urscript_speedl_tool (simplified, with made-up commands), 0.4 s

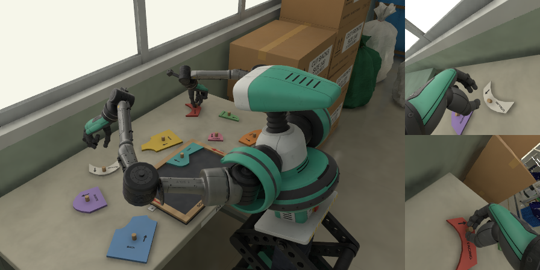R -19 861 1570, 0 100 1, 59 0 81, 12, tips 15 34 125, 24 60 126, 6 61 125, -10 40 66, -21 39 60. L -355 761 1077, 1 100 0, 100 -1 -2, 22, tips 15 -28 124, 24 -65 125, 7 -65 125, -10 -40 66, -21 -39 60. Base. Camera 891, 1 55 83, 100 -1 0

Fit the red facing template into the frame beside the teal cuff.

right: speedl(in_tool([-0.001, 0.000, 0.007, 0.01, 0.00, 0.00]), a=5)
right: rq_move(255)
right: set_thumb([0.000, 0.009, -0.003])
right: set_index([0.000, -0.010, 0.000])
right: set_middle([0.000, -0.005, -0.001])
right: set_ring([0.000, 0.000, 0.000])
right: set_little([0.000, 0.000, 0.000])
left: speedl(in_tool([0.000, 0.000, 0.000, 0.00, 0.00, 0.00]), a=5)
left: rq_move(197)
left: set_thumb([0.000, 0.000, 0.000])
left: set_index([0.000, 0.000, 0.000])
left: set_middle([0.000, 0.000, 0.000])
left: set_ring([0.000, 0.000, 0.000])
left: set_little([0.000, 0.000, 0.000])
set_base([0.000, 0.000, 0.000])
